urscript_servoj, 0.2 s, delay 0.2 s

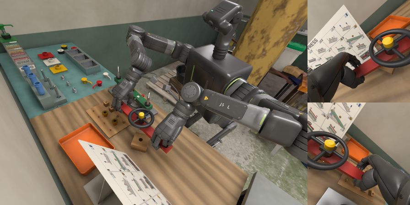R joints 113 28 -95 106 -111 70 -115, 528 -22 128, 0 0 -100, 95 31 -1, 30, tips 15 24 124, 23 69 125, 5 69 126, -10 43 56, -22 42 51. L joints 134 50 -116 130 71 -81 99, 454 202 128, 0 0 -100, -95 -31 0, 30, tips 15 -25 124, 23 -69 125, 5 -69 125, -10 -42 56, -22 -42 51. Torso joints 189. Base. Camera 675 440 605, -41 -62 -67, -88 45 13
servoj([1.9673, 0.4886, -1.6617, 1.8466, -1.9358, 1.2290, -2.0012]) # right
rq_move(176) # right
set_thumb([0.015, 0.024, 0.124]) # right
set_index([0.023, 0.069, 0.125]) # right
set_middle([0.005, 0.069, 0.126]) # right
set_ring([-0.010, 0.043, 0.056]) # right
set_little([-0.022, 0.042, 0.051]) # right
servoj([2.3325, 0.8704, -2.0247, 2.2693, 1.2320, -1.4151, 1.7208]) # left
rq_move(176) # left
set_thumb([0.015, -0.025, 0.124]) # left
set_index([0.023, -0.069, 0.125]) # left
set_middle([0.005, -0.069, 0.125]) # left
set_ring([-0.010, -0.042, 0.056]) # left
set_little([-0.022, -0.042, 0.051]) # left
set_torso([0.189])
set_base([0.000, 0.000, 0.0000])

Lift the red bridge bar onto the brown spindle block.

servoj([1.9132, 0.4016, -1.6904, 1.7859, -2.0046, 1.1968, -1.9567]) # right
rq_move(214) # right
set_thumb([0.019, 0.058, 0.111]) # right
set_index([0.022, 0.050, 0.120]) # right
set_middle([0.005, 0.052, 0.119]) # right
set_ring([-0.010, 0.042, 0.056]) # right
set_little([-0.021, 0.041, 0.051]) # right
servoj([2.2856, 0.9587, -2.0866, 2.2783, 1.1233, -1.3657, 1.6833]) # left
rq_move(214) # left
set_thumb([0.018, -0.057, 0.111]) # left
set_index([0.021, -0.053, 0.120]) # left
set_middle([0.005, -0.051, 0.118]) # left
set_base([0.000, 0.000, -0.0001])
